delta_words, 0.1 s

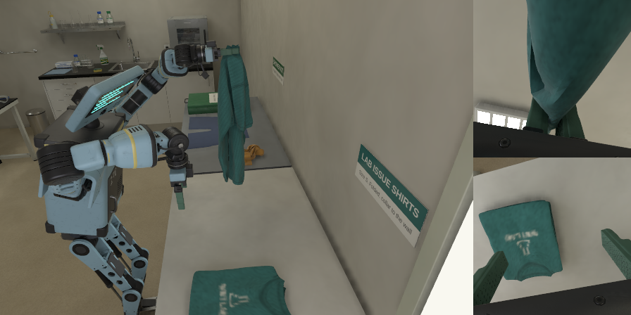R -204 617 825, 0 100 0, -9 0 100, 110. L -10 230 1253, 100 -4 9, -8 1 100, 9. Base. Camera 1042, -2 50 87, 100 3 0

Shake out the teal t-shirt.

R left 1 up 1 tipaway 0 L left 1 up 2 tipaway 0 close 5 B500500500
